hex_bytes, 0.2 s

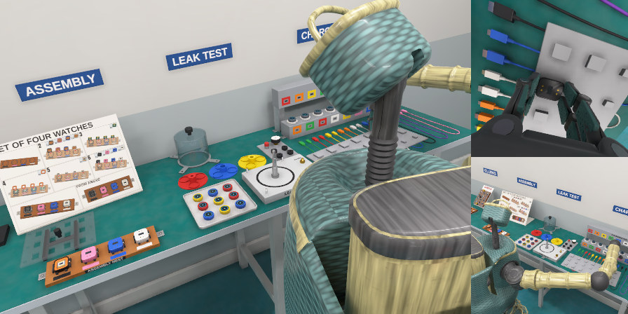R 548 648 1307, 1 100 -1, 47 -1 -88, 45. Base. Camera 1459, -5 49 87, 99 11 0

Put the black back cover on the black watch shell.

74B7EF77781980683BA0D800800800
